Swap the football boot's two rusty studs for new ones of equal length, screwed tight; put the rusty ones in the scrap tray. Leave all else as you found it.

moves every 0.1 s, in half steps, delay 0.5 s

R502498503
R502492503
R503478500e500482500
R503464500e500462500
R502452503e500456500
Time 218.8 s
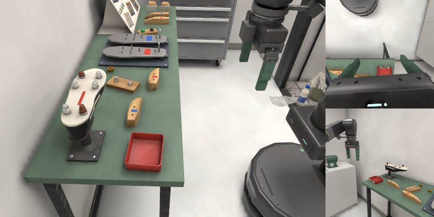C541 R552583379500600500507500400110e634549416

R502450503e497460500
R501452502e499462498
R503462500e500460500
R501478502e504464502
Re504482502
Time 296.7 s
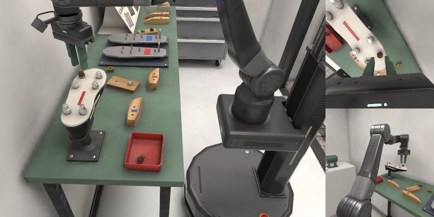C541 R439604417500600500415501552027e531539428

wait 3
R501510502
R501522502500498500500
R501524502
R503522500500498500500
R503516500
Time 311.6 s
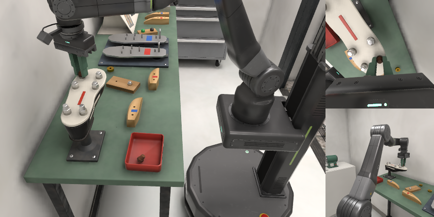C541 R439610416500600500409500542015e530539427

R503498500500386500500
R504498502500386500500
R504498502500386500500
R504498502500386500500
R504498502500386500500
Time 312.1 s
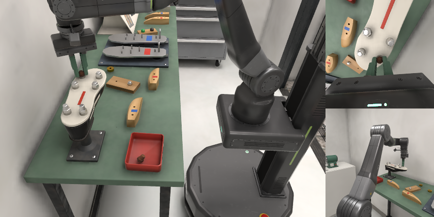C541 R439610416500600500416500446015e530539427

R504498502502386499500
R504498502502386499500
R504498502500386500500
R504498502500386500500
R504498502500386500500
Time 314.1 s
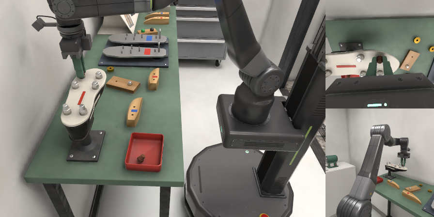C541 R439610416500600500493500600015e530539427

R501498502500614500500
R503498500500614500500
R503498500500614500500
R503498500500614500500
R501498502500614500500
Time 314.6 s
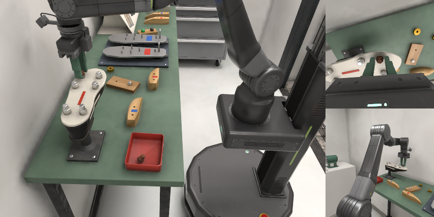C541 R439610416500600499527501596026e530539427

R501498502500614500500
R501498502499614498500
R503498500499614498500
R503500500500614500500
R503500500500614500500
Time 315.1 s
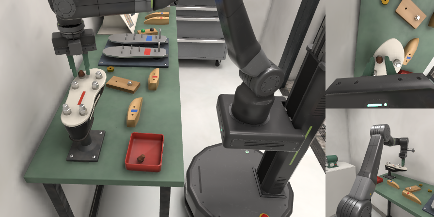C541 R439610416500600500598500520026e530539427

R501498502500614500500
R501498502500614500500
R503498500500612500500
R503498500500612500500
R501498502500614500500
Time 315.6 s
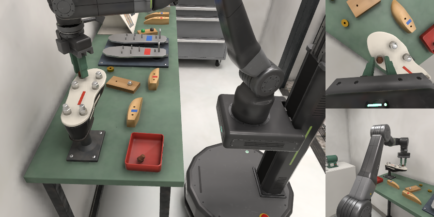C541 R439610416500600500563500422026e530539427

R501498502498614501500
R503498500498614501500
R504498502500614500500
R501500502500614500500
R501500502500614500500
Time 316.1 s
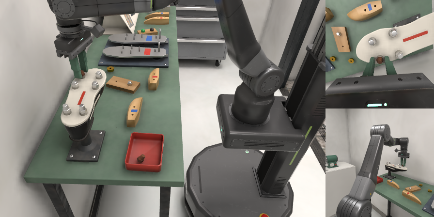C541 R439610416500600500471500404026e530539427

R503498500500606500473
R503498500500566500500
hold
hold
hold
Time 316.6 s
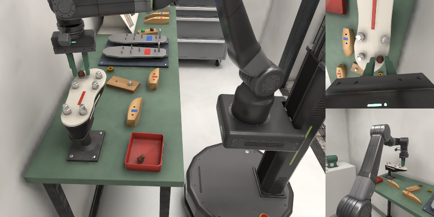C541 R439610416500600500400500493026e530539427

hold
hold
hold
R503498500500452500500
R503498500500404500500
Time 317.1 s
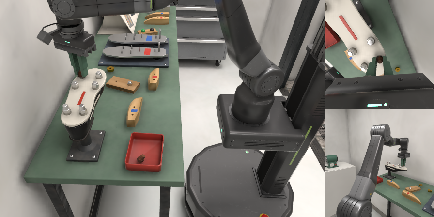C541 R439610416500600500409500542016e530539427

R503498500500388500500
R503498500500386500500
R503498500500386500500
R503498500500386500500
R503498500500386500500
R504498502500386500500
R504498502500386500500
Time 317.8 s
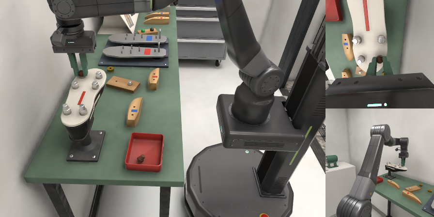C541 R439610416500600500401500486015e530539427

R504498502500386500500
R504498502500386500500
R504498502500386500500
R504498502500386500500
R504498502502388499500
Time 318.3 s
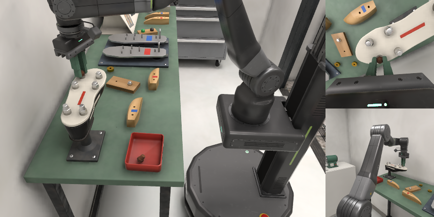C541 R438610416500600500467500406015e530539427

R504498502502388499500
R504498502500386500500
R504498502500386500500
R504498502500386500500
R504498502500386500500
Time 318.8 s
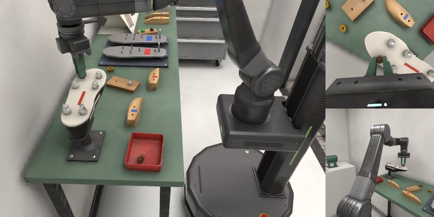C541 R438610416499600500569500427015e530539427

R502498503500386500500
R502498503500386500500
R502498503501386502500
R502498503501386502500
R501498502500394500511
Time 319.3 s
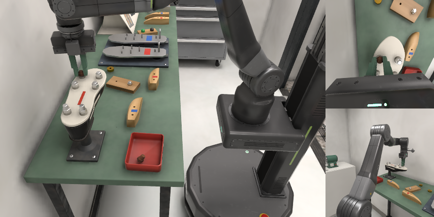C541 R439610416500600500596500527015e530539427

R501498502500434500500
hold
hold
hold
R503498500
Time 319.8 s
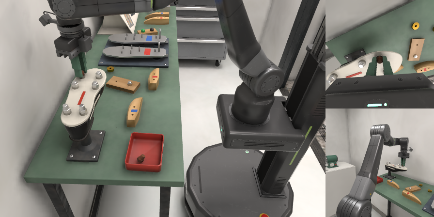C541 R439610416500600500531500595015e530539427

R503498500500508500500
R503498500500548500500
R503498500500590500500
R503498500500610500500
R501498502500614500500
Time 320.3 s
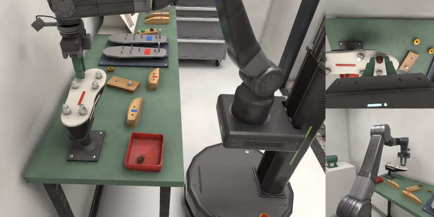C541 R439610416500600500492500600026e530539427

R501498502500614500500
R501500502500614500500
R503500500500614500500
R504498502500614500500
R503498500500614500500
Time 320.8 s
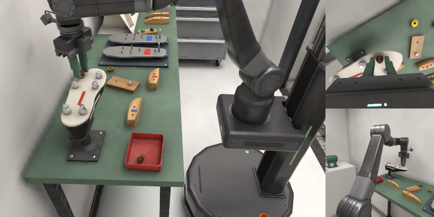C541 R439610416500600500547500588026e530539427

R501498502500614500500
R501498502500614500500
R501498502500614500500
R503498500500614500500
R503498500500614500500
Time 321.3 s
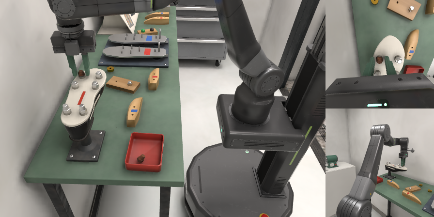C541 R439610416500600500600500498026e530539427

R503498500500612500500
R501498502498612501500
R501498502498614501500
R504498502500614500500
R503498500500614500500
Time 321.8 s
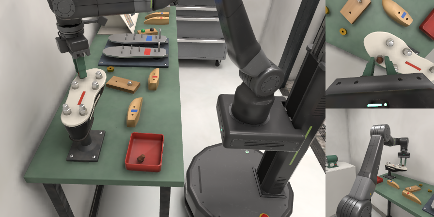C541 R439610416500600500545500410026e530539427

R501498502500614500500
R501498502498614501500
R503500500498614501500
R503498500500614500500
R501498502500606500473
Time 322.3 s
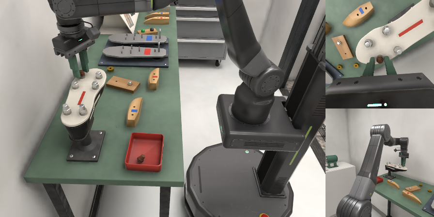C541 R439610416500600500451500413026e530539427

R501498502500566500500
hold
hold
hold
hold
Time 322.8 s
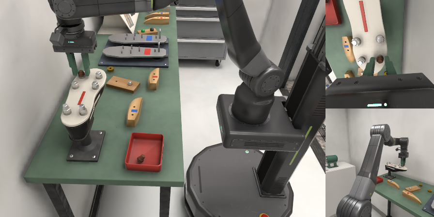C541 R439610416500600500401500515026e530539427

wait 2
R503500500498454501500
R503500500500408500500
R503500500500392500500
R503500500500390500500
R503500500500390500500
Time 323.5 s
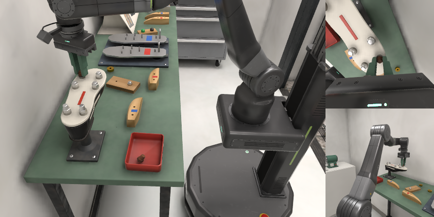C541 R439610417500600500409500542015e530539427

R503500500500390500500
R503500500500390500500
R503500500500390500500
R504500502500392500500
R504500502500392500500
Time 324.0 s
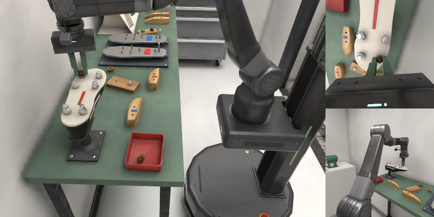C541 R438610417500600500405500468015e530539427

R504500502500390500500
R504500502502390499500
R504500502502390499500
R504500502500390500500
R504498502500390500500
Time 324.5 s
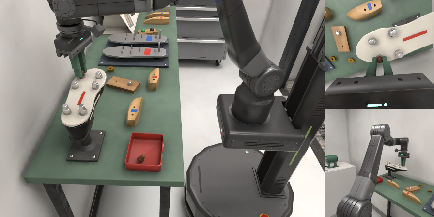C541 R438610416499600500481500402015e530539427

R504498502500390500500
R504498502500392500500
R504496502501392502500
R502494503501390502500
R502494503500390500500
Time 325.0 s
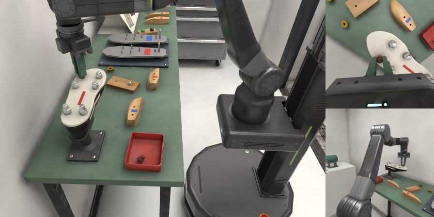C541 R438610416500600500576500435015e530539427

R502494503500390500500
R502494503501398502500
R501496502501438502500
R503498500500478500500
hold
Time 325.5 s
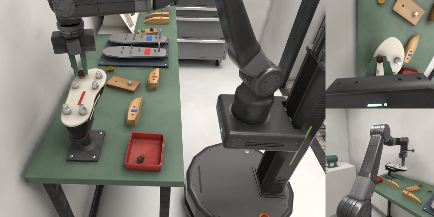C541 R439610416500600500594500533015e530539427

hold
R503476500
R508452497500498503500
R531444478497488509500
R555450457494478516500
